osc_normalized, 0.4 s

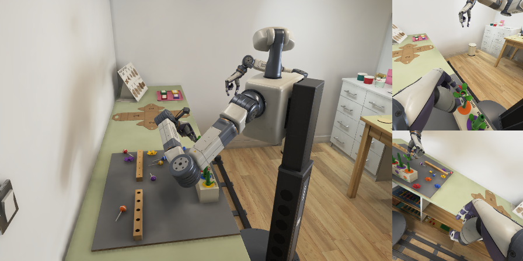R 431 -331 275, -14 14 -98, 70 71 0, 17, tips 15 24 125, 15 70 125, 6 43 74, -10 40 66, -21 39 60. L 347 172 180, -48 -36 -80, -55 83 -4, 6, tips 16 -31 124, 16 -59 126, 7 -45 63, -10 -43 57, -22 -42 51. Base. Camera -429 1215 806, 54 -74 -41, -80 -60 1

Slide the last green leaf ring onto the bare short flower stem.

[0.000, 0.000, 0.000, 0.000, 0.000, 0.000, 0.63, 0.000, 0.000, 0.000, 0.000, 0.000, 0.000, 0.000, 0.000, 0.000, 0.000, 0.000, 0.000, 0.000, 0.000, 0.000, -0.012, -0.019, -0.046, 0.001, 0.007, -0.014, 1.00, 0.000, 0.000, 0.000, 0.000, 0.000, 0.000, 0.000, 0.000, 0.000, 0.000, 0.000, 0.000, 0.000, 0.000, 0.000, 0.000, 0.000, 0.000]
